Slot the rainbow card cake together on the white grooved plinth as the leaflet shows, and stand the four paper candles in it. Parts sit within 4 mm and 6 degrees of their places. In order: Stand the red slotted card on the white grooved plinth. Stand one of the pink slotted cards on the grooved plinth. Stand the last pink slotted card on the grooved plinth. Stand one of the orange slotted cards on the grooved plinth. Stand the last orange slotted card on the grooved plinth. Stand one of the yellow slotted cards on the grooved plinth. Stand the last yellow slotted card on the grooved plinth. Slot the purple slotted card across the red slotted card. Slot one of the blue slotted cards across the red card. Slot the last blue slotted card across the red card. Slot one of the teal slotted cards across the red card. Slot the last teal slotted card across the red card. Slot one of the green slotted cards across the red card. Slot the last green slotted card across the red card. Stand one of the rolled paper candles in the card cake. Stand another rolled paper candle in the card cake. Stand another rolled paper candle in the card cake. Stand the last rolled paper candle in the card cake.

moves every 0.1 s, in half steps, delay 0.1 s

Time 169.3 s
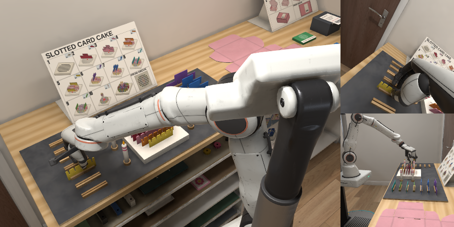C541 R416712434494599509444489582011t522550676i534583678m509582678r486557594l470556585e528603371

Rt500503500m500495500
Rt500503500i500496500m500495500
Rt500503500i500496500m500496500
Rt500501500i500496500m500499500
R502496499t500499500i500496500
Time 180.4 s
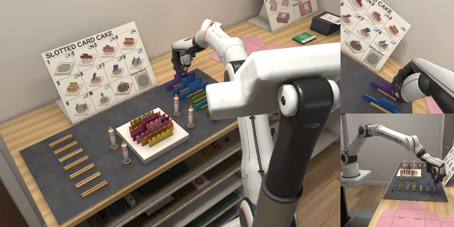C541 R504708558494599509444489582000t522559676i534575677m509576677r486557589l470556580e545629427

R496444486500490500500r500501496l500501497
R491430475500482500500r500501496l500501497
R484430457500472500500
R479444439500464500500r500501496l500501497
R476456434498462501500
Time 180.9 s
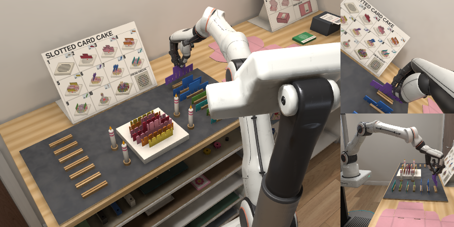C541 R502694553493599508434489574000t522559676i534575677m509576677r486558583l470558575e546625424

R475464432496462501500
R475470432496460501500r499502498l500501499
R476474434498460501500
R476476436496462501500
R476480436496462501500
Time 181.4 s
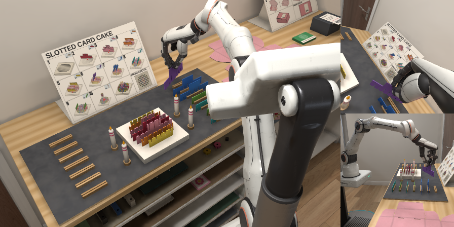C541 R496685535491599506412489546000t522559676i534575677m509576677r486560580l469559572e546620418

R479480437496462501500
R477482438496460501500
R477484438496460501500
R477486440496462501500
R477486438496462501500
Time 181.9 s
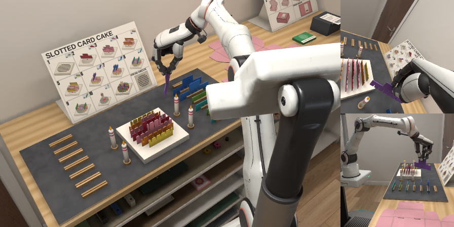C541 R489680518489599502401489512000t522559676i534575677m509576677r485560579l469560572e545618416

R476488436496462499500
R476488434496460499500
R476490434496460499500
R473492433496462499500
R472494427496462501500
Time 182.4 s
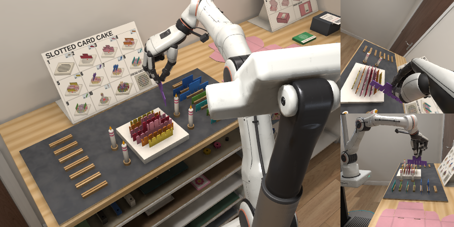C541 R483677501490599498403489477000t522559676i534575677m509576677r485560579l469560572e542617414

R471496423496460501500
R471500423498462499500
R471510425496466499500
R476518434496470499500
R487524460496482499500
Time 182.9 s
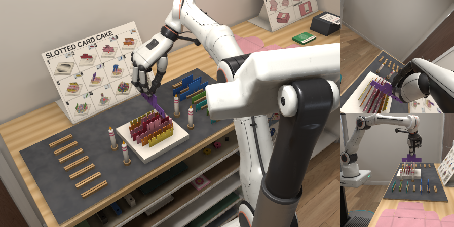C541 R475677481491599495417489445000t522559676i534575677m509576677r485560579l469560572e538615409

R496522485498492499500
R501516496
R501508496498498501500
R501502498
hold
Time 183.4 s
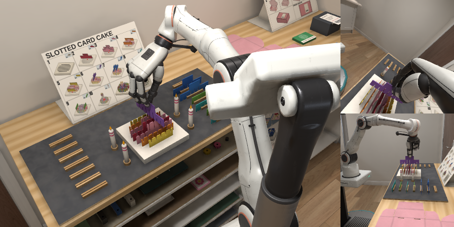C541 R473682476492599493422489438000t522559676i534575677m509576677r485560579l469560572e536615409

hold
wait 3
R503500497500502500500
R503500497501504502500
R503500497501506502500
R503502497501506502500
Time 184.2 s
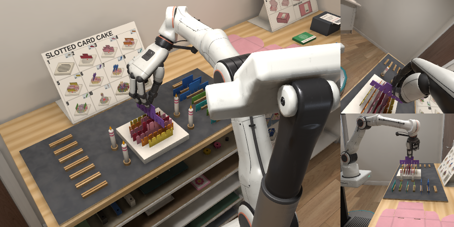C541 R473683476492599492422489439000t522559676i534575677m509576677r485560579l469560572e536614408

R503504497501506502500
R504504499501506502500
R504508499501504502500
R504518499
R501532498
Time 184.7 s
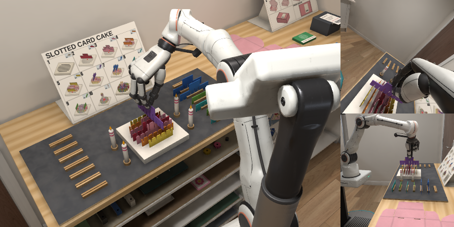C541 R474685476490599493419488443000t522559676i534575677m509576677r485560579l469560572e538613407

R501540498
R501534498
R501528498
R500524500
R502522499
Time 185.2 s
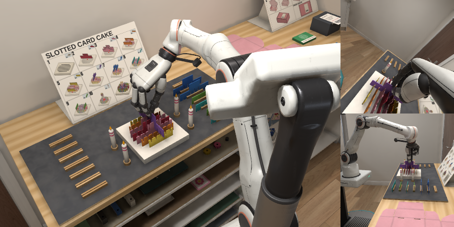C541 R474694476490599493419487443000t522559676i534575677m509576677r485560579l469560572e537614408

R502514499
hold
hold
Ri496486494r500501500
Rt503521492i497489496m499490495
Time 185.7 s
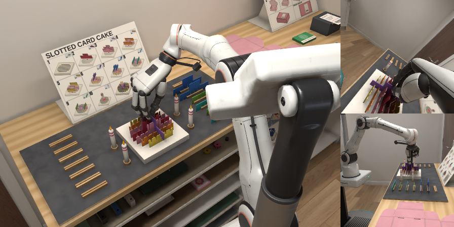C541 R474697476490599493419487443000t522559676i534575677m509576677r485560579l469560572e537614409

Rt501507498i499496499m500497499r500500499
R501500498t500499500i501500500m500501500r500499500
Rt500499500i500501500m500501500
Rt500498500i500502500m500502500
R502496499t500498500i500502500m500502500
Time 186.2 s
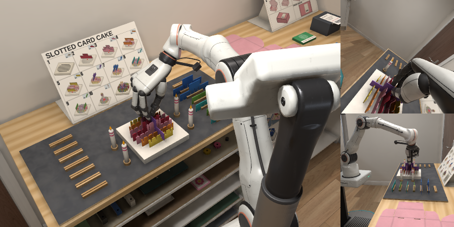C541 R473697476490599493419487443000t522557676i534577678m509578678r486560579l469560572e537614409

R502488501500502500500t500494500i500506500m500506500r500500502l500499502
R506472509500506500500t500492500i500507500m500506500r500499502
R512460520500512500500r500498508l501497507
R523464539500522500500t500496501r500498506l501498504
R532472558500532500500l501498508
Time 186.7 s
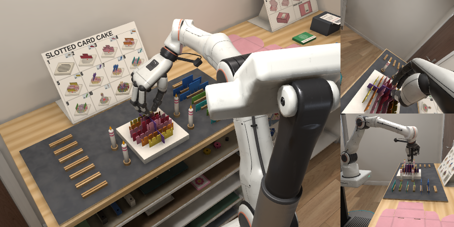C541 R475692478490599493416488447014t522549676i534584678m509585678r486559583l469558575e538614408

R538482562500536500500r500500503l501499506
R537486560502536499500r500500503l501499506
R535490559502536499500r500500503
R532492558502536499500r500500503
R532496556502536499500r500500503
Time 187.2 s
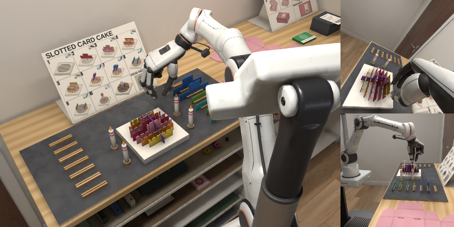C541 R483687495489599496404488477016t521547677i534585678m509585678r486557590l470555584e543614410

R531498554504536499500r500500503
R531498552504536499500
R528498550504536501500
R528500550504538501500
R528502550504538499500
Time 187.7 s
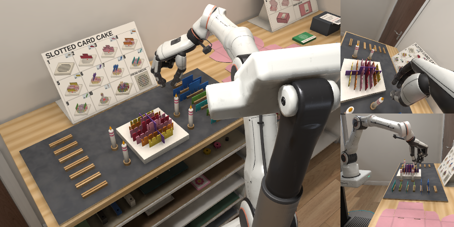C541 R491687510488599499401488510016t522548677i534585678m509585678r486557594l470555585e546614411

R529504552502538499500
R528506550502536499500
R531508552504536499500
R529506552504536499500
R529510554504536499500
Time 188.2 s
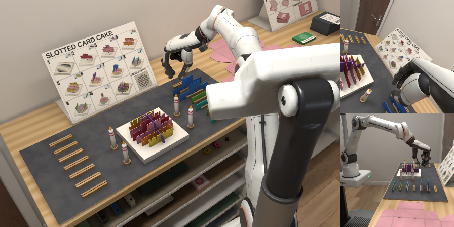C541 R499689525489599503411489544016t521548677i534585678m509585678r486557594l470555585e548615412

R529514554503536497500
R532520558503538497500
R530524558504536499500
R529534554504534499500
R525544545503530497500
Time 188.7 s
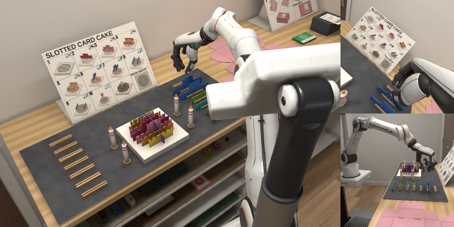C541 R508693541492599506431490571016t522548677i534585678m509585678r486557594l470555585e549618416

R516538527504520499500
R505526509504512499500
R502514499
R499506498
hold
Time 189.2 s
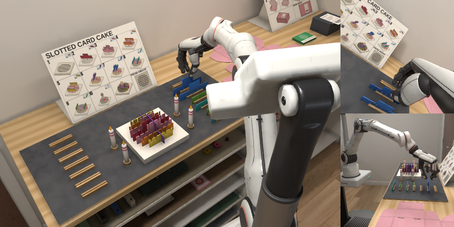C541 R511702548493599508444490582016t522548677i534585678m509585678r486557594l470555585e548620418

R499500498
hold
hold
hold
R499508498500502500500t500506500i500495500m500495500
R499518498
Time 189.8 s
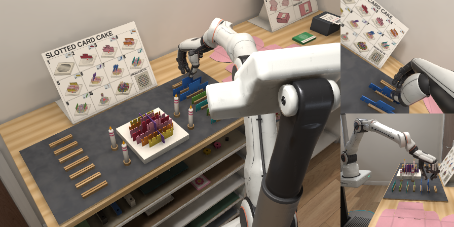C541 R511703548494599508443489582016t522548677i534585678m509585678r486557594l470555585e548620418

R499524498t500506500i499495500m500495500
R499522498t500505500i499495500m500495500
R501512498t500505500i500495500m500495500
Rt500505500i500495500m500495500
R501498498t500505498i500498499m499497499
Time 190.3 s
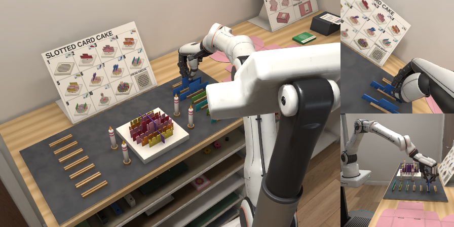C541 R511708549494599508444490582001t522556677i534577678m509578678r486557594l470555585e548621419

Rt501517494i498493497m499493496r500500497l500501497
Rt503528488i497489495m499488493r500500496l501500496
R499496498t503530487i497487494m499486492r500500496l501501496
R499484498t503530487i497486494m498485492r500500496l501501496
R499468496502498499500r500500496l501501496
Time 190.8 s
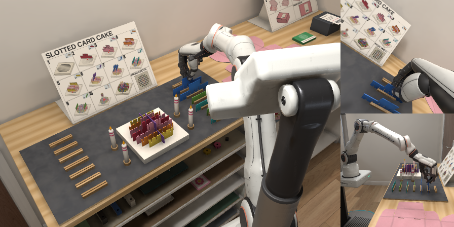C541 R511708548494599508444490582000t522559676i533575677m510576678r486557590l470556581e548621419

R495448489502492499500r500501496
R490432480500484500500r500501496l500501497
R481432462500474500500r499501496l500501497
R471446446498466501500
R467456439498464501500r499501496l500501497
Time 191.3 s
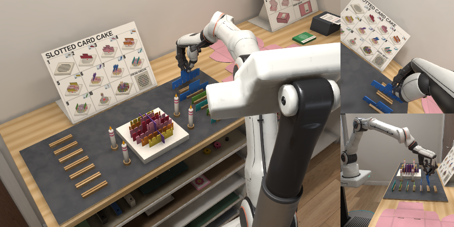C541 R509695544493599509435489575000t521559676i534575677m507576678r486558584l470558576e548617415

R467464439498462501500
R467470439498462501500
R467476439496462501500r500502499l500501499
R467478441496462501500
R470482442496462501500
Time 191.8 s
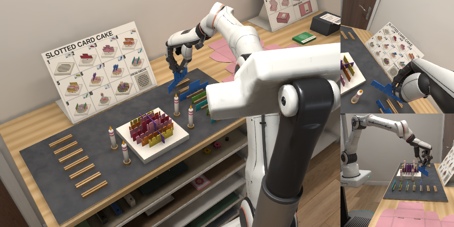C541 R500685528491599507413489548000t521559676i534575677m507576678r486559580l469559573e548614410

R470482442496462501500
R470484444496462501500
R468484444496462501500
R468488444496464501500
R470488444496464501500
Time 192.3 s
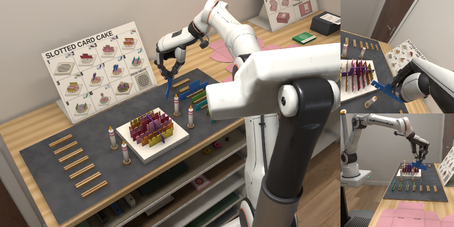C541 R491681513490599503402489515000t521559676i534575677m507576678r486560580l469560572e546613409

R470488442496462501500
R467490441496462501500
R467492441496462501500
R466492437498462501500
R464494437498464499500
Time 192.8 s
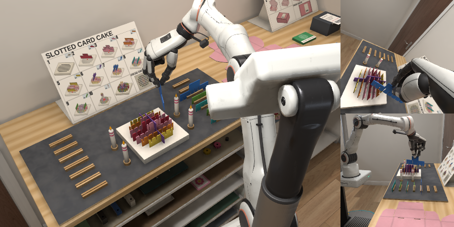C541 R482678497489599499402489481000t521559676i534575677m507576678r486560580l469560572e543613409

R461496432496462499500
R460500430496462501500
R463508431496466501500
R466514435496470499500
R478520456498480499500
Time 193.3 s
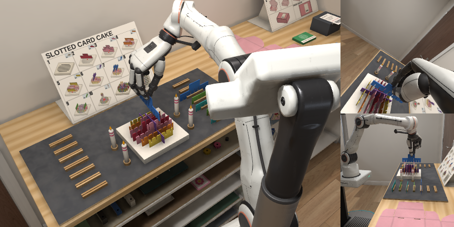C541 R472678479490599495414489450000t521559676i534575677m507576678r486560580l469560572e538612406

R490520478498488501500
R500514494
R501510498
hold
hold
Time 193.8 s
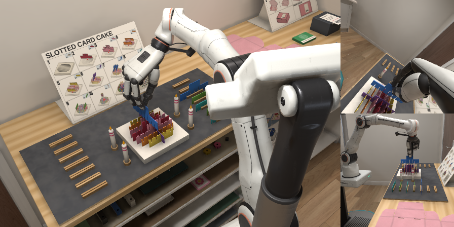C541 R469683473491599493420489441000t521559676i534575677m507576678r486560580l469560572e536613406

hold
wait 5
Rt503529488i496485494m500485492r500501499
hold
hold
R504502499
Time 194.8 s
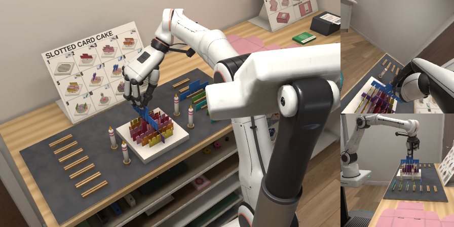C541 R469683473491599493420488441000t521558676i533575678m508576677r486561579l469560572e536613406

R504506499500502500500
R503510497500504500500
R503514497
R503524497
R502534499
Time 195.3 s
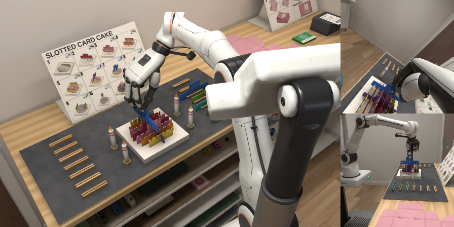C541 R469686473491599493419488443000t521558676i533575678m508576677r486561579l469560572e536612405

R502538499
R501538498
R501532498
R501524498
R502512499
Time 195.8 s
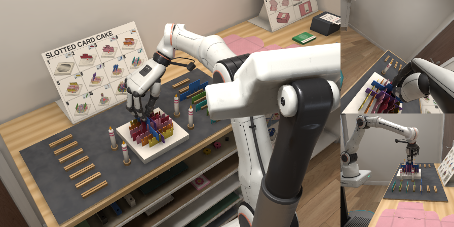C541 R469696473491599493419488443000t521558676i533575678m508576677r486561579l469560572e536613407

hold
hold
Rt502522491i498489495m500489494
R501502498t501507498i499496499m500496499
Rt500499500i500501500m500501500
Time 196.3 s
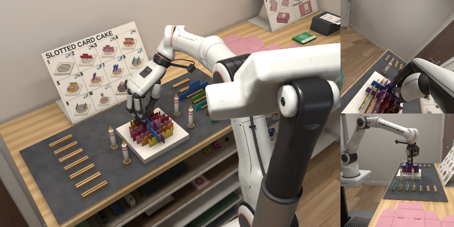C541 R469697473491599493419489443000t521558676i533575677m509576677r486561579l469560572e535614407

Rt500499500i500501500m499501500
R502498499t500498500i500501500m499502500
R504490501t500497500i500502500
R508474508500506500500t500493500i500506500m500505500r500499502l500499502
R515460517501514502500t500492500i500508500m501507500l500500504
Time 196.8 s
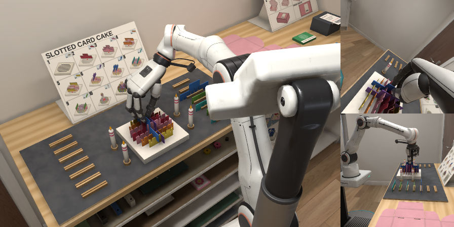C541 R470696473491599493419489443002t521555676i533579678m508579678r486561579l469560572e536614407

R530462535502524501500i500505500r500497509l500498505
R543472552502530499500i500502500r500498506l502497508
R547480558500534500500r500496506
R546486556500536500500r500498505l500500504
R546490554502538499500l500500503
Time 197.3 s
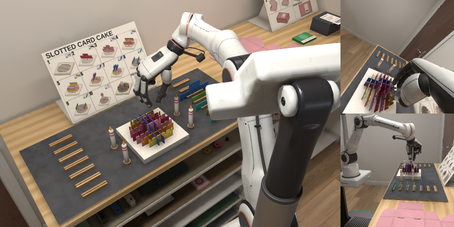C541 R479688486489599495407488466016t521548676i533585678m509586678r486556588l470556581e541612406

R543494550502538499500r500500503
R540496549502536499500r500501502
R538496548502536499500r500501502l501499501
R538498548502536499500
R537500546504536499500
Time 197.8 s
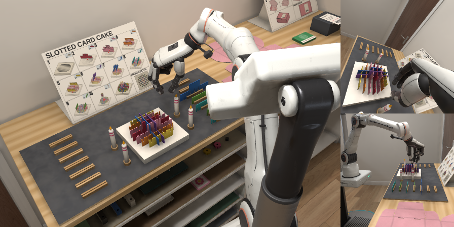C541 R490687500489599498401489500016t521548676i533585678m509586678r486557593l470556584e546611406

R537502546504538499500
R537502544504536499500
R537504544504536499500
R537504546504536499500
R535504546502536501500
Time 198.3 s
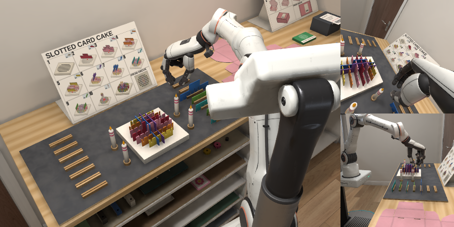C541 R500688514490599502406490534016t521548676i533585678m509586678r486557593l470555584e549610405

R538508550502538499500
R538512550504538499500
R538514550504536499500
R540518549504536499500
R541526553503536497500
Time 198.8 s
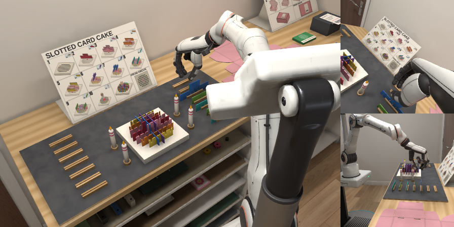C541 R510692528491599505423489563016t521548676i533585678m509586678r486557593l470555584e551611406

R538536550503534497500
R532542541504530499500
R519536524504522499500
R508526508503512497500
R500514500501506498500
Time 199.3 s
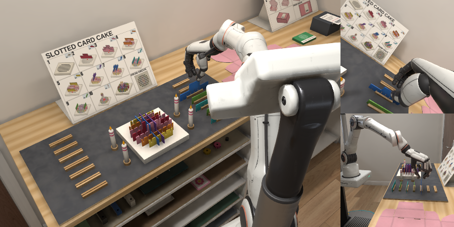C541 R519701539493599508443489581016t521548676i533585678m509586678r486557593l470555584e551613410

R499508498
R499502498
R499500498502500499500
hold
hold
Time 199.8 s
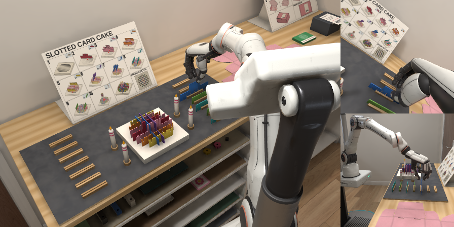C541 R519703539494599509444489582016t521548676i533585678m509586678r486557593l470555584e551613410

hold
hold
hold
R499498496
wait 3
R499508498t500504500i500495500m500494500
R499516498
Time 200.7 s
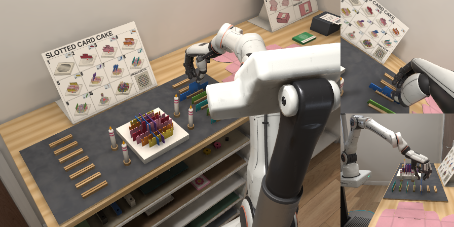C541 R518703539494599509444489582016t521548676i533585678m509586678r486557593l470555584e551613410

R499522498t500504500i500495500m500494500
R501518498t500504500i500495500m500494499
R501510498t500504500i500495500m500494500
Rt500504500i500495500m500495500
Rt500502500i500496500m500499500
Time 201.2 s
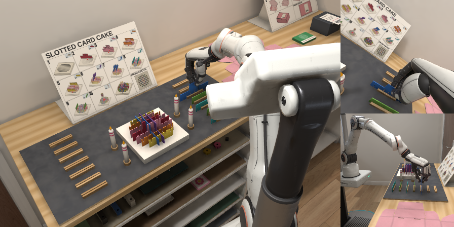C541 R518708539494599509444489582001t521554677i533576678m509576678r486557593l470555584e551614411

Rt501510497i499496498m500495497r500501499l500500499
Rt502521492i498491496m499490494r500500496l501500496
R499496498t504530487i497487494m499486492
R499484498r500500496l501501496
R499468498t503528488i497486494m499485492r500500496l501501496
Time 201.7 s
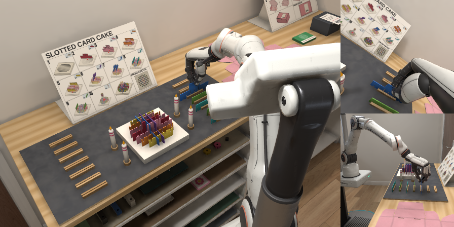C541 R518707539494599509444489582000t521557676i534574678m509575678r486557590l470555581e551614411

R501440498500496500500r499500496
R498418494500490500500r499501496l500501497
R491412484500480500500r500501496l500501497
R484420471500470500500
R475434461498464501500r500501496l500501497
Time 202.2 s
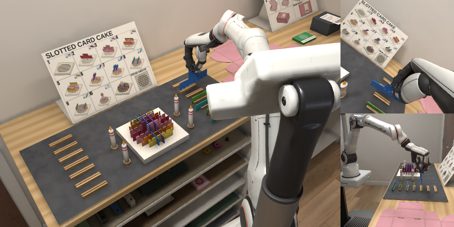C541 R517690537493599509435489575000t522557676i535574677m510575677r486557584l470557576e551612408

R471444454498462501500
R468458451498462501500
R468466451499462502500r499502499l500501499
R465472449497462503500
R465476449496460501500
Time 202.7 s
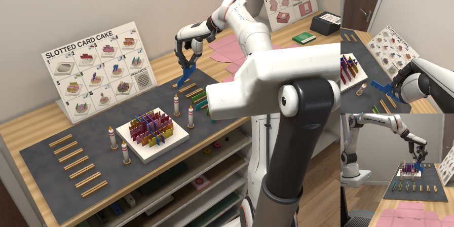C541 R509677524491599507413489548000t522557676i535574677m510575677r486559580l469559573e551611405

R466480451496462501500t503528488r500502499
R468484451496462501500
R467486449498462501500
R465490449496462501500
R465492447496462501500
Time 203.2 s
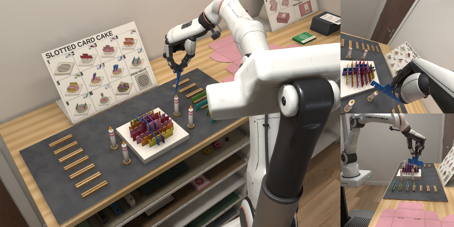C541 R500672511489599503402489515000t522557676i535574677m510575677r486561580l469559573e550611406

R465494449496462501500
R462494446498462501500
R462498446498462501500
R462502444496462501500
R462506444496462501500
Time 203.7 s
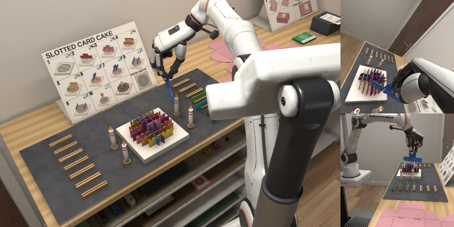C541 R491671498489599500402489483000t522557676i535574677m510575677r486561580l469559573e546612407

R459512443496462501500
R459520441498462499500
R462534444498464499500
R468544453496468501500
R481540470496478501500
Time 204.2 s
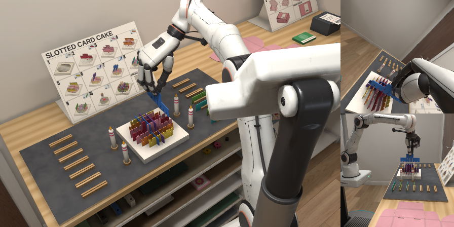C541 R480677482490599496415489449000t522557676i535574677m510575677r486561580l469559573e541613407

R492530486498488501500
R498516494
R501510498498498501500
hold
hold
